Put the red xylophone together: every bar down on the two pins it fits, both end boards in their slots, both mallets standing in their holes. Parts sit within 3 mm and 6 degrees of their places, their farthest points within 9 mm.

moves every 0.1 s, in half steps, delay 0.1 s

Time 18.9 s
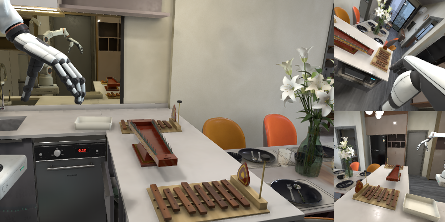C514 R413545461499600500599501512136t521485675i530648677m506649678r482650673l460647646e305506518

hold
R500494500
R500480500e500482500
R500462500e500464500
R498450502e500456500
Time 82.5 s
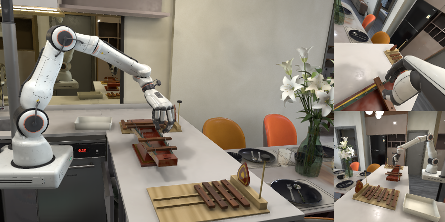C514 R497602579500600500576500435034t521539677i533594678m509594678r486557594l469556585e390499538

R547498398498470496500
R547498396498468496500
R547500396500468496500
R547498398500470496500
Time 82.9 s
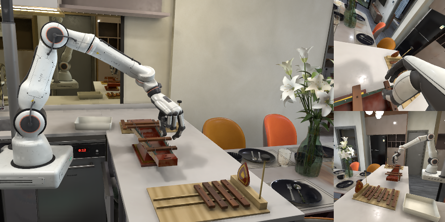C514 R507602558500600500589500455034t521539677i533594678m509594678r486557594l469556585e388497529

R547498398500470498500
R544498406500470498500
R541500412498474496500
R536500421498476496500
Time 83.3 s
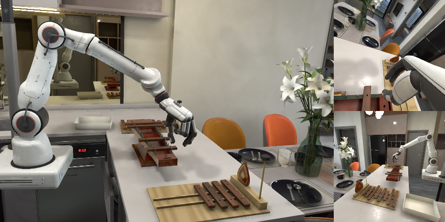C514 R518603534499600501598501480034t521539677i533594678m509594678r486557594l469556585e390497523

R534502423500478496500
R536504423500478496500
R536510423500478498500
R536516423500476498500
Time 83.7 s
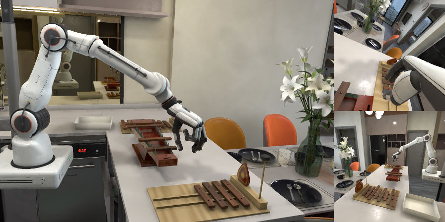C514 R526604517501600500600499497034t521539677i533594678m509594678r486557594l469556585e397499518

R534524423500476498500
R534536421500476498500
R536552421500474496500
R531572433500478496500
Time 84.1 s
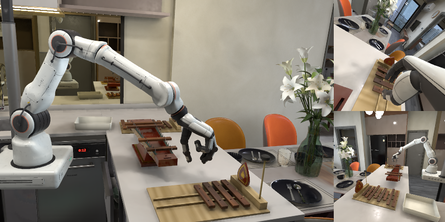C514 R533608503501600501599499513034t521539677i533594678m509594678r486557594l469556585e408505510

R521586450500484498500
R511580471498492498500
R503560488498496498500
R498534498
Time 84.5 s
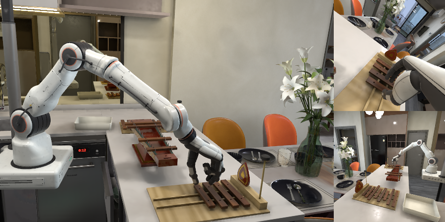C514 R540626489501600501596498528034t521539677i533594678m509594678r486557594l469556585e420515502

hold
R498500502
hold
hold
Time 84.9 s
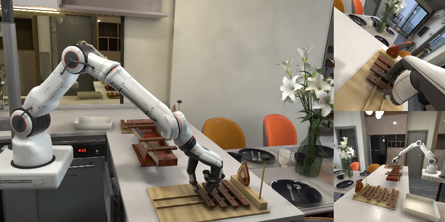C514 R540630489502600501596498529034t521539677i533594678m509594678r486557594l469556585e422517501

hold
hold
R498498504
hold
hold
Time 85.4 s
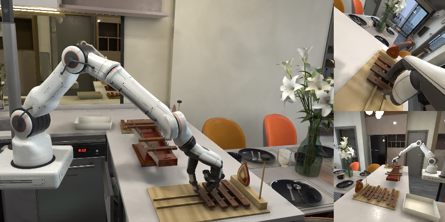C514 R540631489502600501596498529034t521539677i533594678m509594678r486557594l469556585e422517501

hold
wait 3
R500514500500502498500
R500528500
R498530502
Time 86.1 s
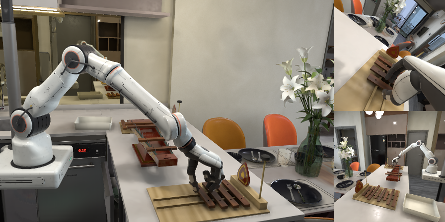C514 R540631489503600500596497528034t521539677i533594678m509594678r486557594l469556585e422517501

R496518500
R486506497
R475500493
R473496493
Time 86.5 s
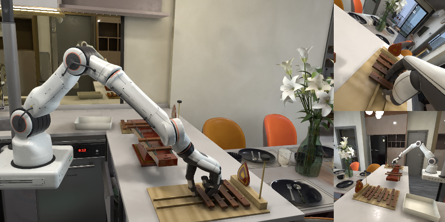C514 R539636489503600501596497528034t521539677i533594678m509594678r486557594l469556585e423518501

R478498496
R498500502
R512502505
R512508503
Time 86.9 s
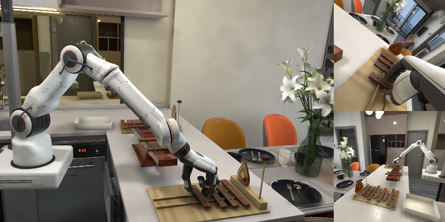C514 R536636488503600501596497528034t521539677i533594678m509594678r486557594l469556585e421516501

R502514500
hold
hold
R498498502
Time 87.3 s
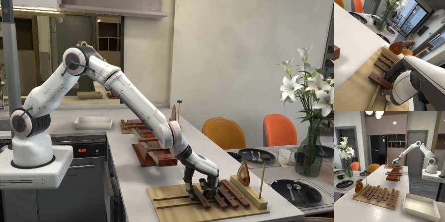C514 R537639488503600501596497528034t521539677i533594678m509594678r486557594l469556585e423518500

hold
Rt500503500i500497500m500497500
Rt500509500i500491500m500491500
Rt500504499i500498499m500498499
